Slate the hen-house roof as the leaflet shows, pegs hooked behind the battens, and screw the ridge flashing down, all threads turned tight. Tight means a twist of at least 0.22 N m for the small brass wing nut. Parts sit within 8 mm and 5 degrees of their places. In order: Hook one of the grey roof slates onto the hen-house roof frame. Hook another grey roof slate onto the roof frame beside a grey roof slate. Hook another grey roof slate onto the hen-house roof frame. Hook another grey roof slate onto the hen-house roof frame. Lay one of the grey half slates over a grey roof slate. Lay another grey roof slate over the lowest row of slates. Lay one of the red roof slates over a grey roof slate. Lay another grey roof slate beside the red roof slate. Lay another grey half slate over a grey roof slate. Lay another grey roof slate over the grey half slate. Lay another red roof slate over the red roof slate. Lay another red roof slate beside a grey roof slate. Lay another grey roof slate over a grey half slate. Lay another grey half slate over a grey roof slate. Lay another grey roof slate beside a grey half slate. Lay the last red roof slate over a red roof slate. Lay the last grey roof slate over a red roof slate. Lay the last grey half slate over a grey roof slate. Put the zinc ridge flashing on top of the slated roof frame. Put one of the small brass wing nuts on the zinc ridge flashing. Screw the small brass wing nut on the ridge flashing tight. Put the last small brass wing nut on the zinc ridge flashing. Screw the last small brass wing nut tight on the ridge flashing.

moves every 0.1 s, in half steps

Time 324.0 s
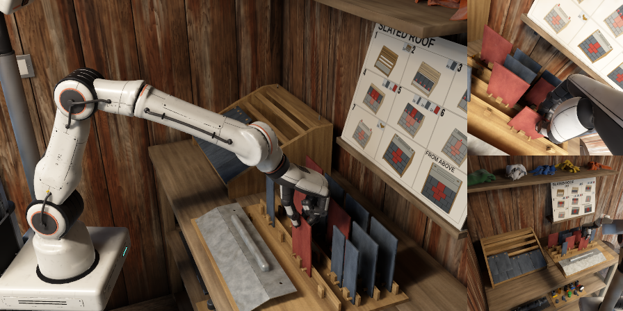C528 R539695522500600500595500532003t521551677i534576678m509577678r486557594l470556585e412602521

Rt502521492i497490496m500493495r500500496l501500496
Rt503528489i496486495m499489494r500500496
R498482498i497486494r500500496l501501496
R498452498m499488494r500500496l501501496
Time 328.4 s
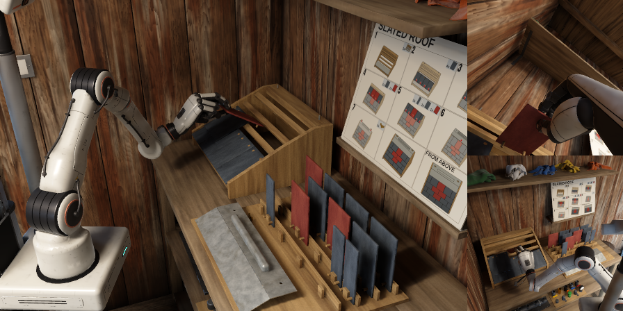C528 R486678676592520533519402507000t522555676i535576678m508578679r486561579l469559572e399620584

R500496498502500498500t505524491i495485494m499485491
hold
hold
R506510499502504500500
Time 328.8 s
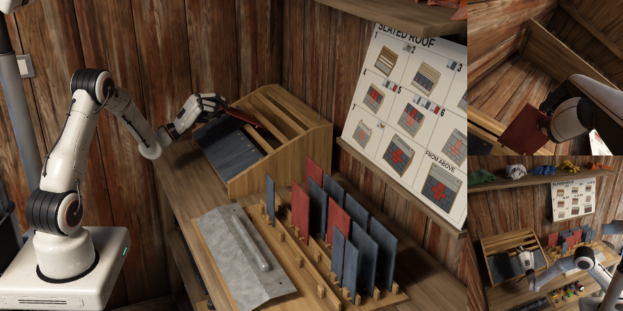C528 R486678676593519532518402506000t522555676i533577679m508577678r486561579l469559572e399620584

R514524500504506501500
R512528500504504499500
R506520499
R500516500502498498500
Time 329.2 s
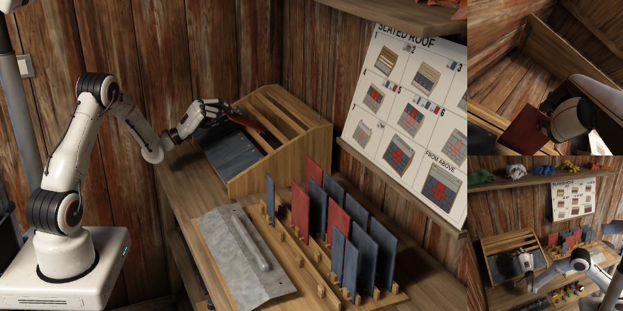C528 R489684676593519531519402504000t522555676i533577679m508577678r486561579l469559572e401624588

R500514500502496500500
R500516498500494500500
R498516498500494500500
R489520496498494502500
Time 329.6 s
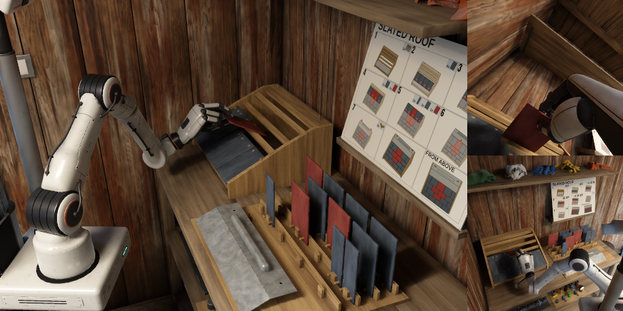C528 R488688677592520535519402505000t521555676i533577679m508577678r486561579l469559572e402626589

R483524493497496507500
R478530491497498509500
R478536491496500511500
R483540493494502513500
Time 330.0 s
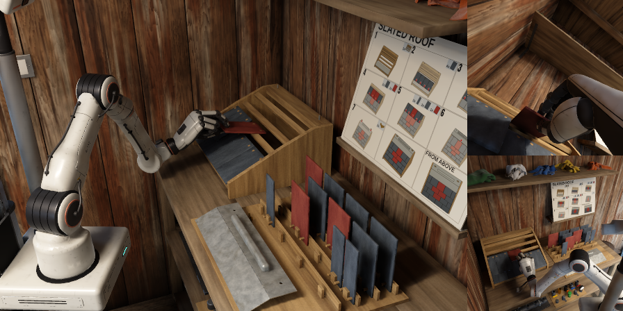C528 R484697675590528535526404508000t521554676i533575678m508576677r486561579l469559572e401626590

R487536494496504513500m500488494
R493522495497504509500
Rt504527490i498487495
hold
hold
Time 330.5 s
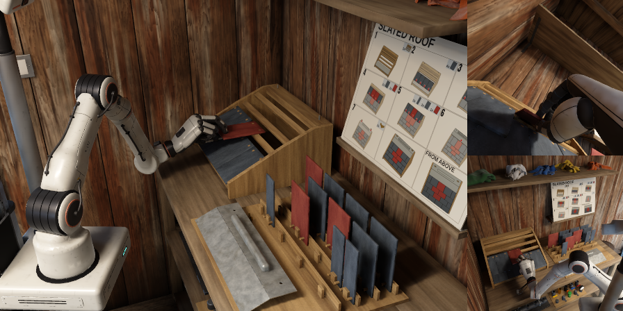C528 R483701675589532533531405509001t522552677i534574678m509575676r486561579l469559572e399626591

R502508500495504509500t502514496i498494498m499494498
R504520501494506515500t499500500i499500500m499500500
R504526501496506513500t500500499i499501500m500501500
R504530497497504509500t500501499i500502500m500502500
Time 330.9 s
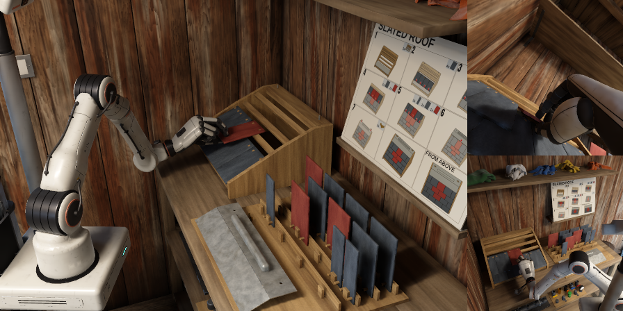C528 R483705675588538529537408510008t521546678i533575678m509576676r486561579l469559572e399627591

R493524495t501503499i500503500m501502500
R480518491499500504500t501503499i500503500m500502500
R474520488t501497499i500509499m500506500r500498505l500498504
R467516485t500496499i500510499m499506500
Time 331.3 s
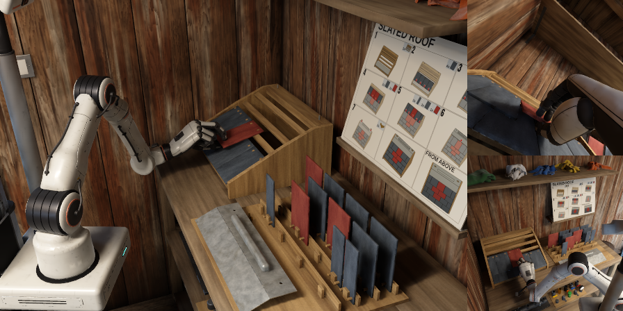C528 R480709674587540528539408511011t522550676i533582678m510583678r486560580l469559573e397628593

R459502484t499494500i500508499m499506500r500496506l501498508
R456486481499498504500t499494501i500502500m500502501r500498507l501499506
R481472471498494514500t500499500i500498500r500499506
R513464457498492525500t500502500r500501505l500500502
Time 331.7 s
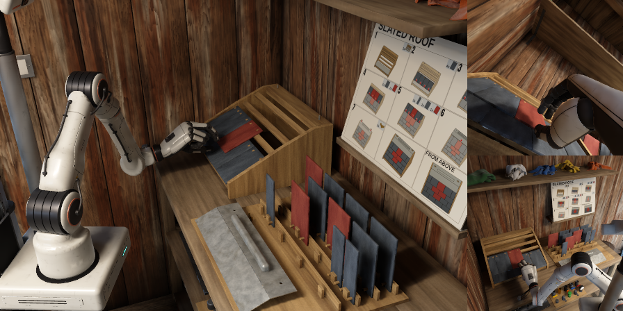C528 R473708670584545530543411512022t521544676i533588678m509587678r486557589l469556581e393622588

R541458441497492529500i500498500m500499500r500500503l500500502
R557454426498492527500r500500503
R561450415500494524500l501500502
R561452413502496522500l501499501
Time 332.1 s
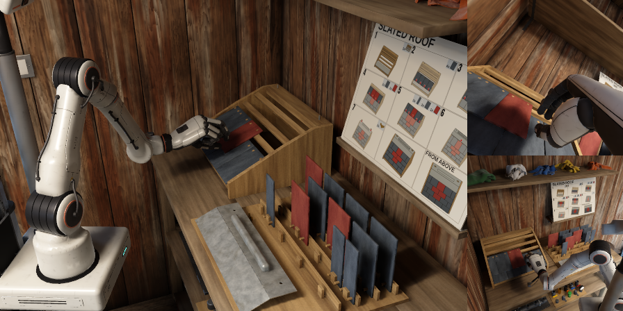C528 R483700655572561533559421516019t521546676i533586678m509586678r486557593l469556583e394606565

R561452413502498522500l501499501
R561452415502498522500
R561452415501498520500
R561454415499500520500
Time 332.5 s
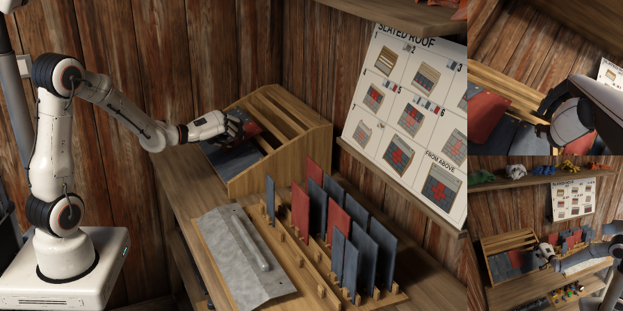C528 R496691637560572536571432517019t521546676i533586678m509586678r486557594l470555584e391598543

R561454415499500520500
R561454415497500521500
R564460417495500521500
R564464419495502519500
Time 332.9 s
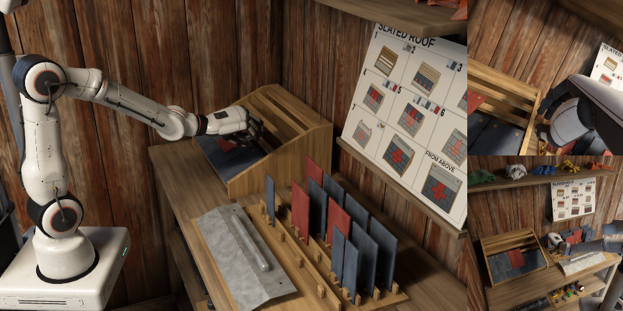C528 R509682619547581535581445519019t521546676i533586678m509586678r486557594l470555584e384595532

R568468416493502517500
R568474418493502517500
R572482420490502516500
R574490421488500514500
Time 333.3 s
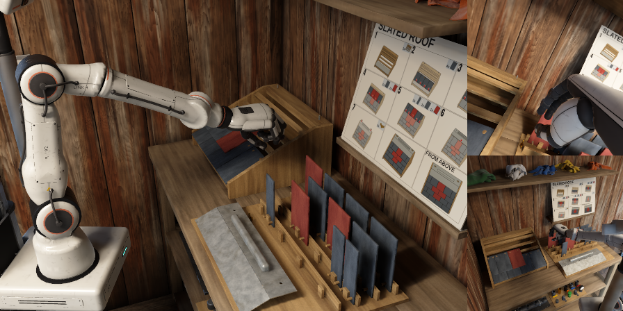C528 R524677601535589529588458521019t521546676i533586678m509586678r486557594l470555584e387596531

R576496417486502514500
R572498418486502514500
R570500416484502515500
R565502415484502513500
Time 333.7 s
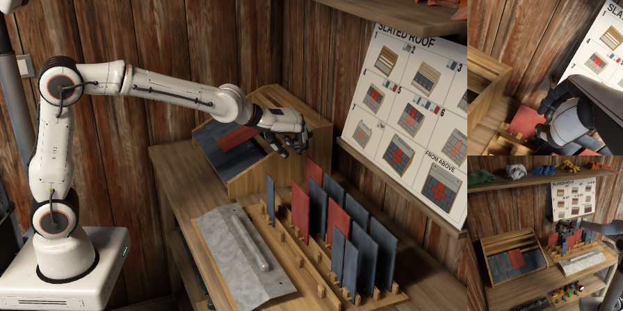C528 R540677583523595519593472525019t521546676i533586678m509586678r486557594l470555584e399598532

R561504411482502513500
R557506414480500515500
R549512425481496519500
R536522444481494523500
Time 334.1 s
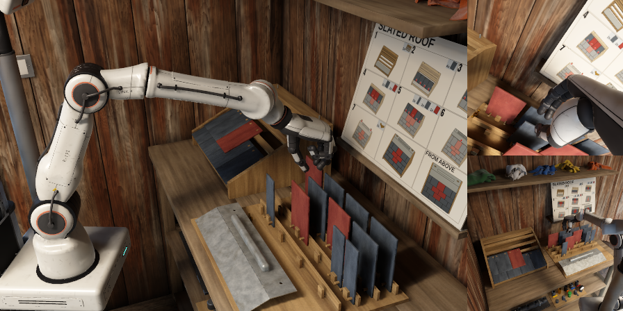C528 R552679564510599506595489529019t521546676i533586678m509586678r486557594l470555584e415603531

R517534469487494518500
R505538491493496509500
R498522500
hold
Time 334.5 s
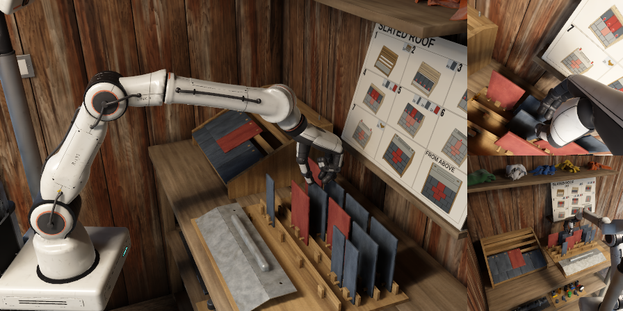C528 R554687560500600500594500533018t521546676i533586678m509586678r486557594l470555584e423607532

R496498501
R498500500500500500500
hold
R498498498
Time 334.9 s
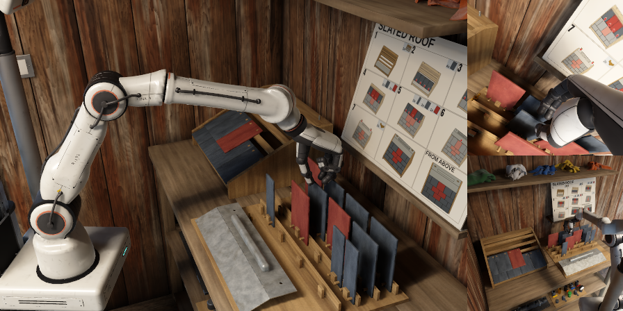C528 R554687560500600500595500533018t521546676i533586678m509586678r486557594l470555584e423608532

hold
hold
R498516498
R500536498
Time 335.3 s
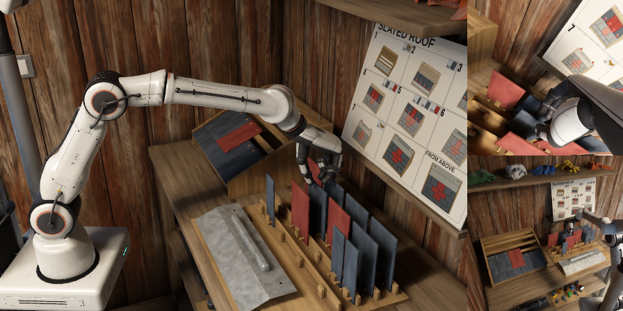C528 R554688560500600500594500533018t521546676i533586678m509586678r486557594l470555584e423608532

R498542498
R498532498
R498516498
hold
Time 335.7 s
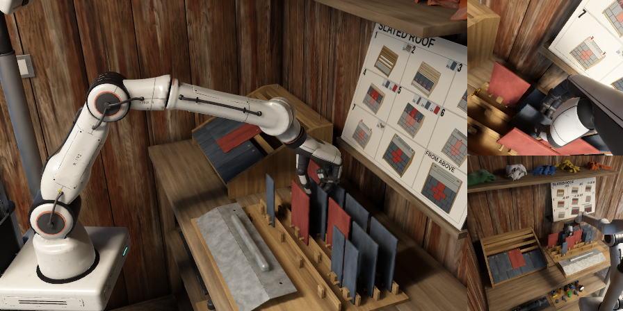C528 R554696560500600500594500533018t521546676i533586678m509586678r486557594l470555584e424608532

hold
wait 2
Rt500504500i500496500m500495500
hold
Rt500504500i500496500m500495500
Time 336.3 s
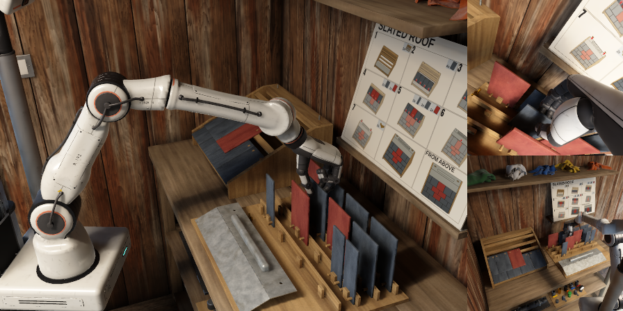C528 R554695560500600500595500533012t522549676i533583678m509582678r486557594l470555584e424608532

Rt500504500i500496500m500494500
Ri500496500
Rt500504500i500496500m500494499
Rt500499500i500496500m500499499
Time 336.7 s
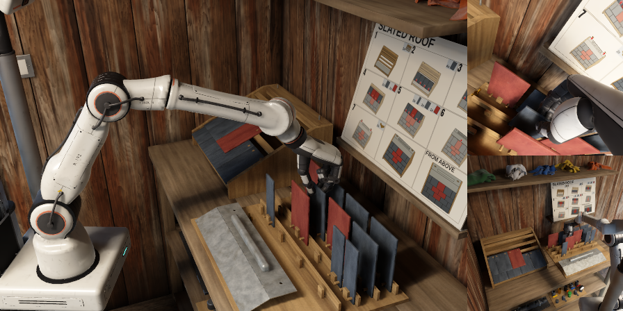C528 R554695560500600500595500533004t522552677i533578678m509577678r486557594l470555584e424608532

Ri500496500
Rt500502499i500499500m500499499
Rt501513497i499497499m499494498r500500498l500500499
Rt502523493i498493497m499490496r500500496l501500496
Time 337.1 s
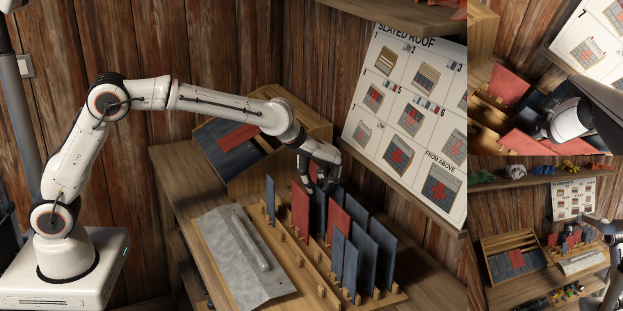C528 R554695560500600500595500533003t522552676i534576678m509577678r486557593l470555584e424608532

Rt503528490i497489495m499487494r500500496
R498482498i497488495m499486493r500500496l501501496
R498454498i498487495m498485493r500500496l501501496
R496424499501502496500r500500496
